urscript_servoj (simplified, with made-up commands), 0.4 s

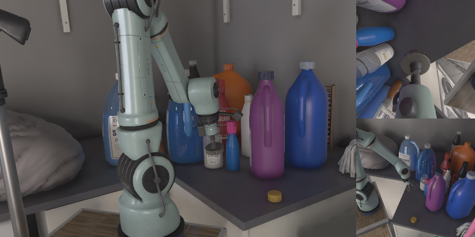R joints 41 -3 40 144 -2 24 -111, 586 -143 129, 23 -5 -97, -91 -37 -20, 0. Camera -470 -450 496, 90 36 -23, 36 -93 -7
servoj([0.7230, -0.0487, 0.6912, 2.5210, -0.0375, 0.4231, -1.9382])
rq_move(255)

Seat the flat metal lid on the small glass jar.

servoj([0.6286, -0.1295, 0.6881, 2.3849, 0.0384, 0.5077, -2.0874])
